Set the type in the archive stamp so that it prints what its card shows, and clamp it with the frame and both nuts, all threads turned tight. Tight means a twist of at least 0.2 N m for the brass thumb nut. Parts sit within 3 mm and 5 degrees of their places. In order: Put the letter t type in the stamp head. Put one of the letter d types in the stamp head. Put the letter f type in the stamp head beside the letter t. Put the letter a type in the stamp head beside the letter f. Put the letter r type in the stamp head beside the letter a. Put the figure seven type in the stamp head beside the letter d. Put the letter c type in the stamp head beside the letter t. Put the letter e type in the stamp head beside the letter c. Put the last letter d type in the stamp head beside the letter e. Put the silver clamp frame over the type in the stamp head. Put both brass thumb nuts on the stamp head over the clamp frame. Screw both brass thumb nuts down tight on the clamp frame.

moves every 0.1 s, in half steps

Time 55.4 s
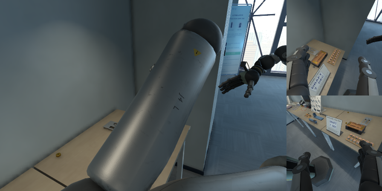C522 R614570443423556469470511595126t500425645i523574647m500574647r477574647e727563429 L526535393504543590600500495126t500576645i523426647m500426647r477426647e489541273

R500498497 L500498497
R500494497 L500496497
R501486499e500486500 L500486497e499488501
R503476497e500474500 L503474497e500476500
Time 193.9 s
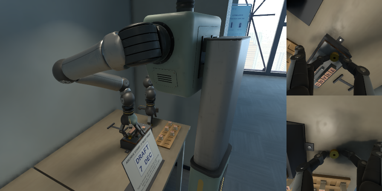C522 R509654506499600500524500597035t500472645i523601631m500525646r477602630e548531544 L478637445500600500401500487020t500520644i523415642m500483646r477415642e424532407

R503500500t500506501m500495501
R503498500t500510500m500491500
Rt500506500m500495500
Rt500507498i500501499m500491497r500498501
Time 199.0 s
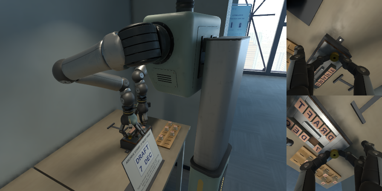C522 R495636482500600500456500590019t500481645i523578645m500518646r477578645e524521534 L478637445500600500401500488020t500520644i523414642m500483646r477414642e424532408

R501506498500510500500 L501502496500510500500
R500504500500520500500 L502504497500518500500
R501502498500536500500 L501502498500536500500
R501500498500556500500 L501500496499558502500e501480516
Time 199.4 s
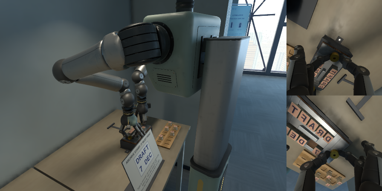C522 R495637482500600500471500596019t500481645i523578645m500518646r477578645e525523534 L478638444500600500400500504020t500520644i523414642m500483646r477414642e424531408

R501500498500580500500 L502500494499584502500
R503500500500596500500 L501500496500602500500
R503500500500602500500 L499500494500610500500
R503500500501604498500 L499500494500612500500e503466522
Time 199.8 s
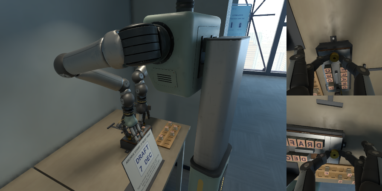C522 R495637482500600500537501593019t500481645i523578645m500518646r477578645e529528536 L478638444500600500427500568020t500520644i523414642m500483646r477414642e424526412

R504500498501604498500 L499500494500612500500
R504500498502604501500 L498500496500612500500e503484510
R504500498502604501500 L496500495500614500500e502492504
R504500495500604500500 L496500495500614500500e496500495
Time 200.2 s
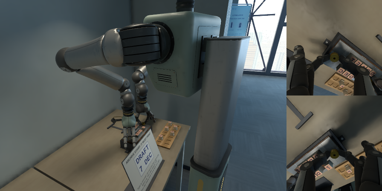C522 R495637483499600500591500540019t500481645i523578645m500518646r477578645e533533536 L478638444500600500502500600020t500520644i523414642m500483646r477414642e425521415

R504500495500604500500 L495500496502612501500e498500496
R502500494500606500500 L495500496502612501500e498504493
R502500494500604500500 L496500499500612500500e498498499
R503500492500604500500e504512498 L496500499500612500500e500502497
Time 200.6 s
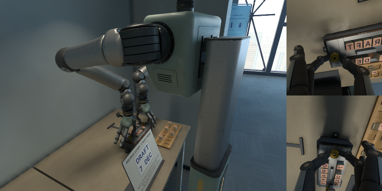C522 R496637483499600500594501465019t500481645i523578645m500518646r477578645e536538536 L477638444500600500575500566020t500521644i523413642m500483646r477413642e425521415

R502500491500606500500e494496498 L496500499502614501500e498500499
R500500493500600500500e494496498 L494500501502608501500
R500498493500570500500 L496500502500574500500
R499500494500538500500 L497500500500540500500
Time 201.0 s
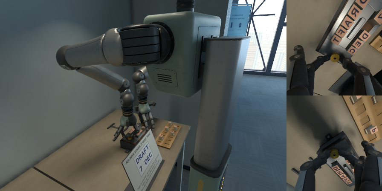C522 R496637483499600500550501414019t500481645i523578645m500518646r477578645e536538536 L477638444500600500600500499020t500521644i523413642m500484646r477413642e426519416

R499500494498516499500 L497500500502516501500
L497500500502504501500
R498500493500500500500
hold
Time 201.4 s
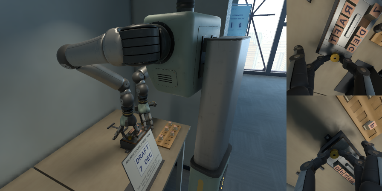C522 R496637483500600500543500410019t500481645i523578645m500518646r477578645e536538536 L477638444500600500600500491020t500521644i523413642m500484646r477413642e426519417

hold
R497498498500492500500t500509496m500486495 L501498498500492500500t500491497i500499499m500512495r500498499
R496496499500480500500t500503499m500495499 L504496498500480500500t500497499i500499500m500504499r500499500
R496496499499444502500t500499500m500501500 L504490498502446501500t500501500m500499500
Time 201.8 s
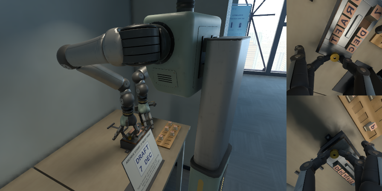C522 R496637483500600500549500413020t500480645i523578645m500518646r477578645e536538536 L477638444500600500600500497021t500521644i523414642m500483646r477412641e426519417

R497496498499406502500 L504486498502412501500i500499499
R497498498499386502500t500499500 L503488500500396500500t500501500
R498498499500386500500t500499500m500500499 L501496498501396498500t500502500m500500499
R500492500500386500500t500497500m500502500e480470500 L501500498500394500500i500498499m500499500
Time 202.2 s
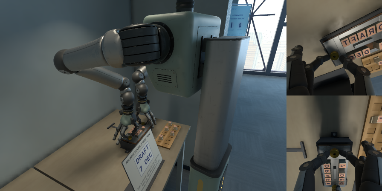C522 R495637483500600500596500471024t500479645i523578645m500520647r477578645e534534536 L477636444500600500578500563023t500523644i523414641m500482646r477414642e424524412

R500488497500386500500t500496500m500502500e477466500 L501500498500392500500t500501500i500496498m500497500r500496497
R500490497499386502500t500497500e480466500 L502498501502392501500i500492494r500491493
R501494498499386502500i500503499r500503499e484472498 L503498500502392501500i500492494m500497500r500492494
R502496497500386500500i500512493r500513493 L503500500500394500500i500491493m500498501r500486490
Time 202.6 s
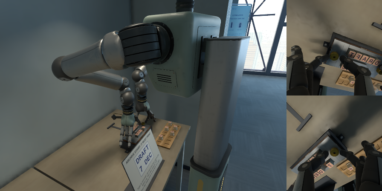C522 R495635483500600500585500552029t500476645i523578645m500522647r477579645e530527536 L477636444500600500509500600027t500524645i523409638m500479646r477411640e423530408

R502498497500384500500i500514492r500518489 L501502498500392500500i500492494r500489491
R500498497500386500500i500514492r500516489 L500506500500394500500t500501500i500495496r500492494
R502500497500386500500i500510493r500512491 L500510500500394500500i500496496r500495496e504528485
R502500497500388500500i500509493r500508494 L500506500500394500500i500496496e502522487
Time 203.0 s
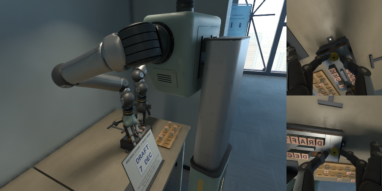C522 R495635482500600500527500596029t500475645i523594636m500522647r477596635e525522535 L477637444500600500443500582029t500524645i523402633m500478647r477404635e424536404

R503500500500392500500i500508494r500505496 L501502498500392500500r500496496e501516488
R503504500498422499500i500505496 L501498498502394501500r500496496e500498500
R501510498498456499500i500503498r500501499 L501498498502400501500
R501508498499480502500 L501498498500426500500r500497498
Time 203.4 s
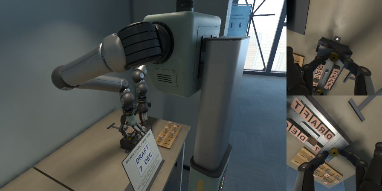C522 R495636482500600500458500591029t500475645i523602630m500522647r477602630e522519533 L477638444499600500400499508029t500524645i523398629m500478647r477401633e424538403

L501500498498456499500
L500498500500480500500r500496496
hold
Lr500498498
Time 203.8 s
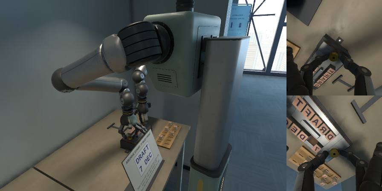C522 R495637482500600500456500590029t500475645i523603629m500522647r477602629e523519534 L477638444500600500401500487029t500524645i523398629m500478647r477398630e424539402

hold
hold
R503498500501504498500t500505500m500497500 L503498500500506500500t500497500m500504500
R503498500501510498500t500506500m500495500 L503498500500510500500t500496500m500505500
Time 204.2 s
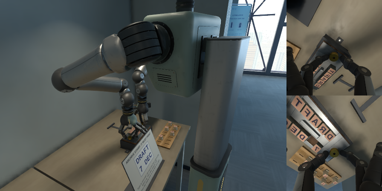C522 R495637482500600500458500591026t500477645i523603629m500521647r477602629e522519534 L477638444500600500401500490027t500523645i523398629m500479647r477397629e424539402

R501498498500518500500t500506500 L501500498500518500500t500496500m500505500
R501498498500528500500t500502499m500498499 L501500498500530500500t500496501m500500499e498490506
R500498500500556500500t500505498i500498501m500492497r500498502 L501498498500560500500t500499500m500503499
R500500500502586501500t500509497i500495504m500486495r500494505 L501498498500590500500t500497499i500502502m500510497r500503502
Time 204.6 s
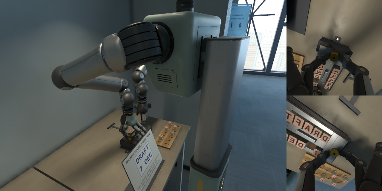C522 R495637482500600500490500599021t500480645i523601630m500519646r477602630e524521534 L477638444500600500403500524024t500521645i523398629m500480647r477397629e424537404

R500500500502596501500t500511496i500494505m500484494e514520505 L501500498500602500500t500493497i500505504m500516495r500506505e497472518
R500498500500600500500i500494505r500494505 L502498501502606501500t500491496i500506505m500517494r500506505
R500498500500600500500t500511496i500494505r500494505 L503498500500608500500i500506505r500506505
R500498500503598500500i500493505r500493505 L503498500500606500500t500490497i500506505m500517494r500506505
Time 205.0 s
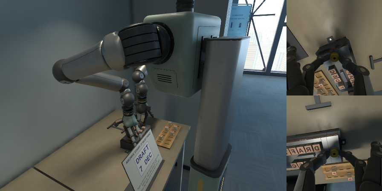C522 R495637482500600500560500580020t500480645i523594636m500518646r477594636e528526536 L477638444500600500450500587020t500520644i523404635m500482646r477405635e424532408

R500498500503600500500i500493504m500484494r500493505 L501498498500606500500i500507505m500516494r500507505
R502498501500600500500i500493504 L501498498500606500500i500507504r500507504e501470521
R502498501500602500500i500493504r500495503 L502498497500608500500i500507504r500507504
R502498501502600501500i500493504r500497502 L502498497500606500500t500490496i500507504r500507504
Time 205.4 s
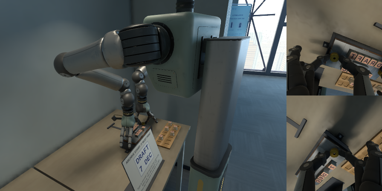C522 R495637483500600500598500517020t500480645i523585641m500518646r477587641e532531536 L478638444500600500527500596020t500520645i523413640m500482646r477413640e424526412

R502498501503600500500i500493504r500497502e512516501 L502498497500606500500i500507504r500507504
R503498500501600498500i500494503r500498501 L502498497500608500500i500507504r500507504
R503498500500600500500 L502498497500608500500i500506503r500506503e503482512
R503498500502598501500 L502498497500606500500e499492502
